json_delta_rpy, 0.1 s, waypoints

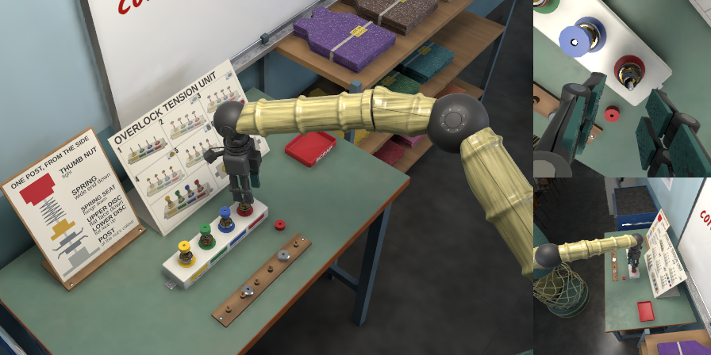R 896 21 137, -7 -7 -99, 65 -76 1, 42. Camera 32 509 1291, 56 -36 -75, -54 -84 -1

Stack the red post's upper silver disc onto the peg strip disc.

{"arm": {"position": {"x": 13.8, "y": 3.4, "z": -30.0}, "rotation": {"roll": 2.0, "pitch": -2.2, "yaw": -14.9}}}
